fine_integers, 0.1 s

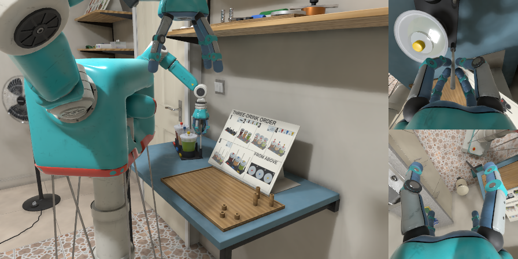R 301 -348 527, 0 0 -100, 54 84 0, 126, tips 0 -73 123, 72 0 123, 0 72 123, -72 0 123. L 260 608 143, 0 0 -100, 41 91 0, 15, tips 0 15 122, 14 0 122, 0 -14 121, -14 0 121. Base. Camera 374 -874 549, -10 96 -25, 99 10 0
30140,-34804,52704,8815,30113,-36,12610,0,-7256,12322,7238,0,12328,0,7240,12327,-7240,0,12327,26001,60788,14264,6548,30683,-41,1534,0,1519,12161,1370,0,12172,0,-1355,12150,-1365,0,12134,0,0,0

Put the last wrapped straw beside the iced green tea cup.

30143,-34817,52703,8814,30114,-34,12610,0,-7253,12323,7235,0,12329,0,7235,12329,-7235,0,12329,25944,60810,16625,6552,30678,-32,6307,0,4163,12318,4117,0,12331,0,-4101,12308,-4112,0,12292,-4,13,0
